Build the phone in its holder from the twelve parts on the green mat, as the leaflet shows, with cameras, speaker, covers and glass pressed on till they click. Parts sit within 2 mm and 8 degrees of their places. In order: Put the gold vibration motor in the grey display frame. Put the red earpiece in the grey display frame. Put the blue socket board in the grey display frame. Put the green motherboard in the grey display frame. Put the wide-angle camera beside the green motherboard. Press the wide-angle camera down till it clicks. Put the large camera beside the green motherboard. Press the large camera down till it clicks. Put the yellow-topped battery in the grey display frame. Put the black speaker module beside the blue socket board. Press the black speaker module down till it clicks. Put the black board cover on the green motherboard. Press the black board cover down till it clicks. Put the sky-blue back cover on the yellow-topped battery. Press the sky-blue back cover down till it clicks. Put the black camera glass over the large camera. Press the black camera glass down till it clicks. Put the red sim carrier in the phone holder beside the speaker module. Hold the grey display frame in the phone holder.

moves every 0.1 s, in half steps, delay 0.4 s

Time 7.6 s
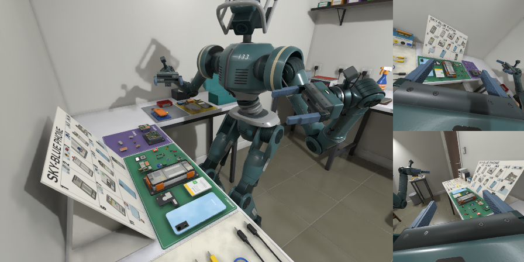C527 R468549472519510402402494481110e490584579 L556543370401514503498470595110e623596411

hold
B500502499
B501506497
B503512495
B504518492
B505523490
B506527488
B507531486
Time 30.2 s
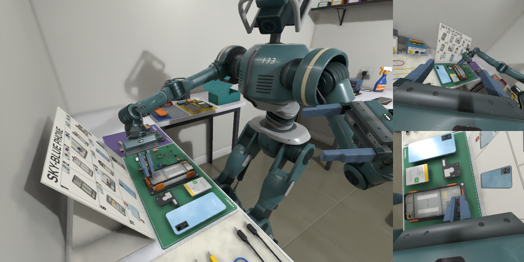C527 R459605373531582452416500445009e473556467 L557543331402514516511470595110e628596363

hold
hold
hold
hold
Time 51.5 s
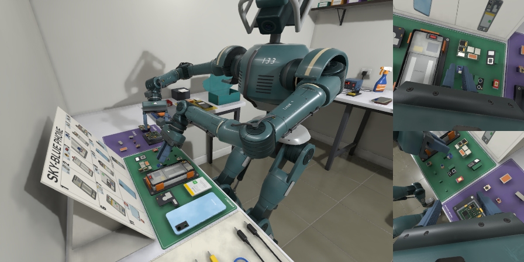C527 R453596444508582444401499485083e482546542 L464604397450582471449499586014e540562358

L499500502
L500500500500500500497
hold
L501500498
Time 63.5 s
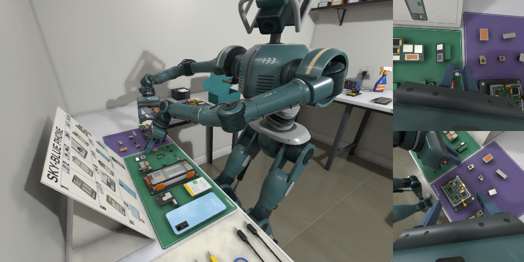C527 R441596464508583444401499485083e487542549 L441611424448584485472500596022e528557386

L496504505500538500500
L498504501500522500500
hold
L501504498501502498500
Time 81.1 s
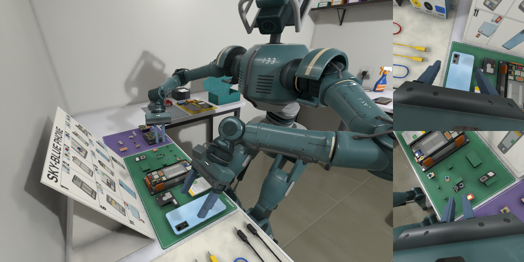C527 R461605425510582444402500482018e475554528 L496596333450581471449500586081e593549320

R511504478 L523498471
R505504491 L510500486
hold
hold
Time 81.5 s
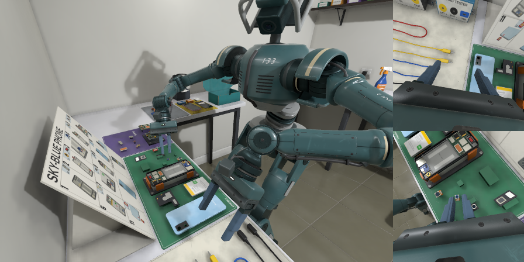C527 R468609411510582444402500482018e472559515 L509594318450582472449499586081e609544320

hold
hold
R500506500
R502512501
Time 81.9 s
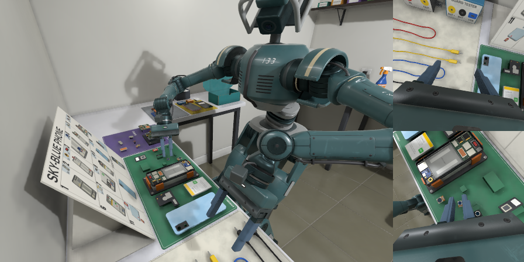C527 R469609408510582444402500481018e472560512 L512594315450582471449499586081e613543320

R502514501
R500514500
R500510500
R500504500
hold
R500500500498500499497
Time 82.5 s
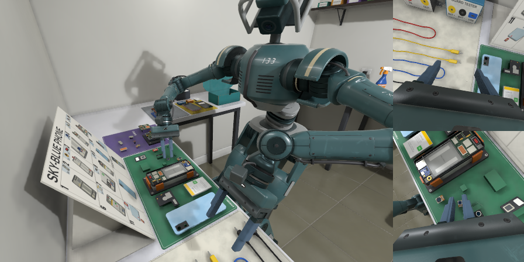C527 R470611408510582444402500481018e472561512 L512594315451582471449499586081e613543320

R500500500498500499496
R500500500500500500497
R500500500
R500500500500500500497
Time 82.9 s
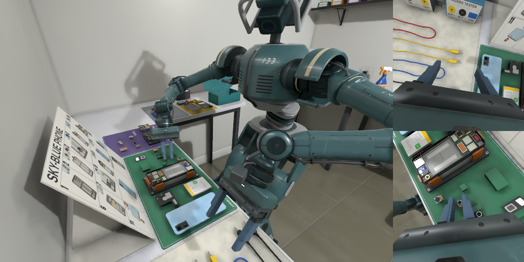C527 R470613408511582444402500481018e473561512 L512594315451582471449499586081e613543320

hold
hold
hold
R500496500
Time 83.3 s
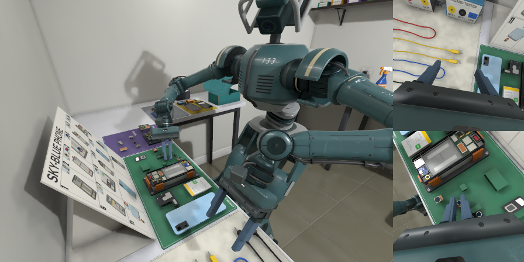C527 R470613408511582444402500481012e473562513 L512594315451582471449499586081e613543320

R500488500
R500478494500496500500
R500472479500492500500
R500468450500486500500
R500468425500482500500
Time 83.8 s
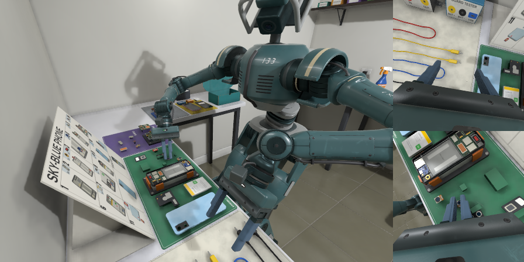C527 R470612408511582444402500481011e473561513 L512594315451582471449499586081e613543320

R498474408500480500500
R500484402500480500500
R501492406499480502500
R499496414499482502500
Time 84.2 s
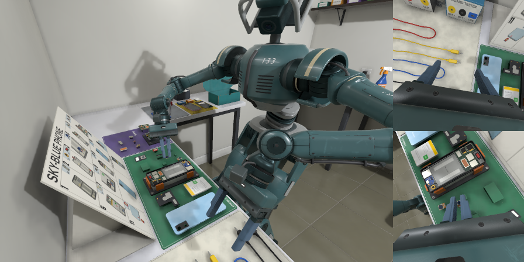C527 R470606400515582445404500473011e471560507 L512594315451582471449499586081e613543320

R499500427500484500500
R498504443500486500500
R498508464499490502500
R499508481498494501500
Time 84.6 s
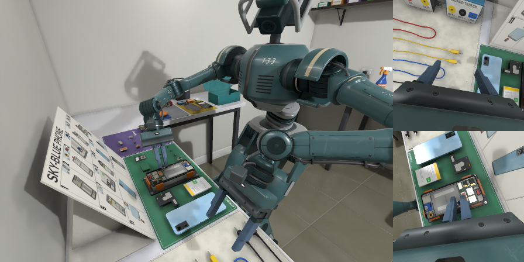C527 R469603380523582448409499459011e470559485 L512594315451582471449499586081e613543320

R500504494
R501502498500500500500
hold
R500500500
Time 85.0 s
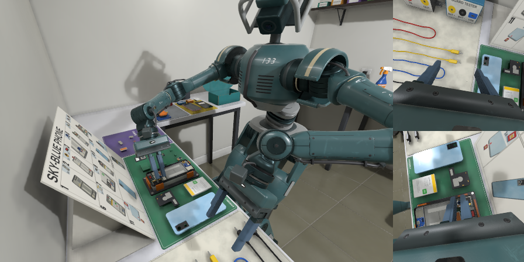C527 R469604369528582450413499450011e473558469 L512594315451582471449499586081e613543320

hold
hold
hold
R498504499
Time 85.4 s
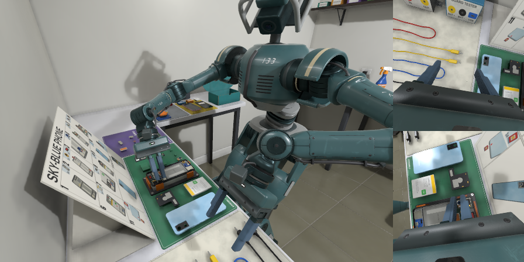C527 R469605368528582450414499450011e474558467 L512594315451582471449499586081e613543320

R498506499500498500500
R500506500
R500504500
hold
R500502500500500500504
hold
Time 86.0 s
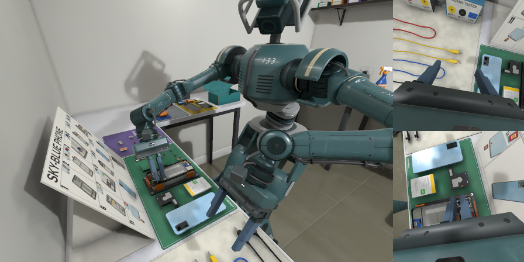C527 R469605368528582451414499449011e474558467 L512594315451582471449499586081e613543320

R500500500
hold
hold
hold
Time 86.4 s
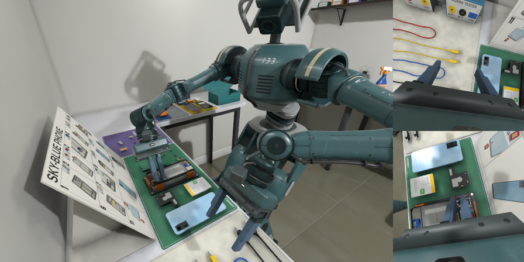C527 R469606368528582451414499449014e474558467 L512594315451582471449499586081e613543320

hold
hold
R500494500
R500488500
R499490502
R497498503
R497500503
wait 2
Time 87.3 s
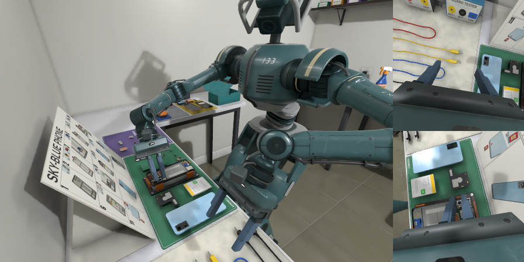C527 R469605368528582451414499449015e474558467 L512594315451582471449499586081e613543320

R500500500500500500486
hold
hold
hold
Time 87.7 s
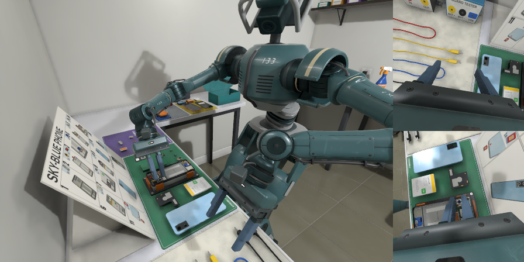C527 R468604369528582451414499449015e474558468 L512594315451582471449499586081e613543320

R500502500
R500506500
R500512500
R500516500
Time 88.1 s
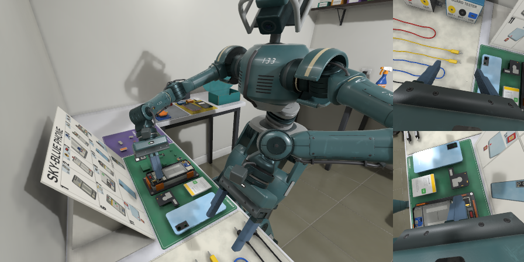C527 R468604369528582451414499449000e474558468 L512594315451582471449499586081e613543320

R502520501
R502528501
R502532501
R500536500
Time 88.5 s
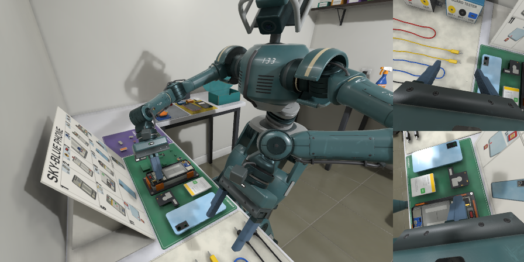C527 R468605369528582450414499449000e474558468 L512594315451582471449499586081e613543320

hold
R500536500504500499500
R500534500
R500526500
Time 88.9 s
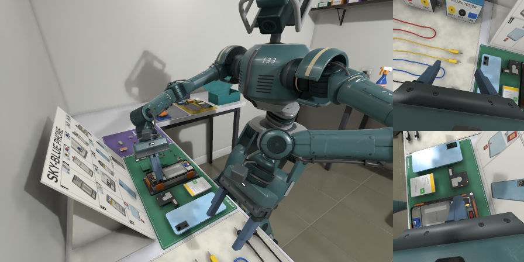C527 R468605369528581449414498449000e474559468 L512594315450582471449499586081e613543320

R500516500
R500510500
R500504500
hold
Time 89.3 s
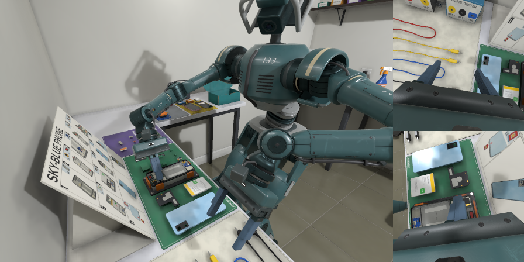C527 R468606369529581449414499449000e474559468 L512594315450582471449499586081e613543320

R500502500
hold
hold
L500500500
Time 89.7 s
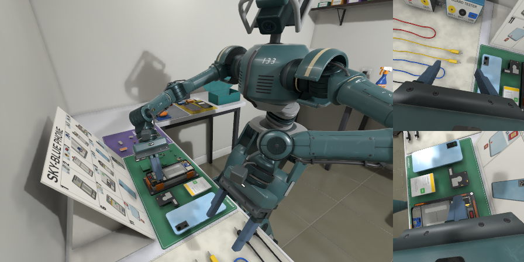C527 R468605369529582450414500449000e474558467 L512594315451582471449499586081e613543320

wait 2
R500498500
R499492502500500500526
R504488514
R510490528
R517496553
R526498573
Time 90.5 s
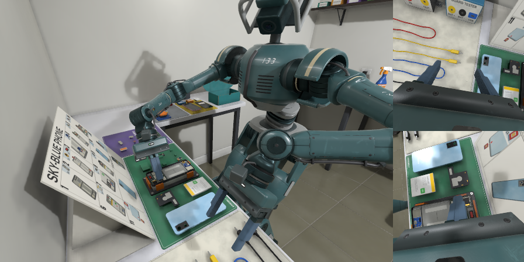C527 R468605369529582451414500449000e474558467 L512594315451582471449499586081e613543320

R529500584
R531502584500498500500
R532506583
R528508580
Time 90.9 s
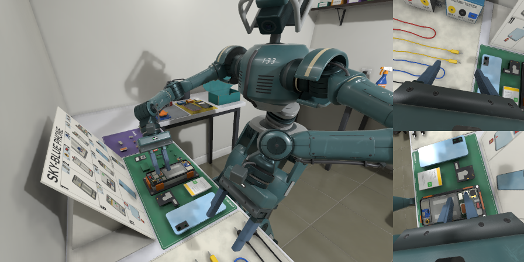C527 R471603378529582451414499449026e472559475 L512594315450582471449499586081e613543320

R524512568
R518514551
R511514533
R507514517
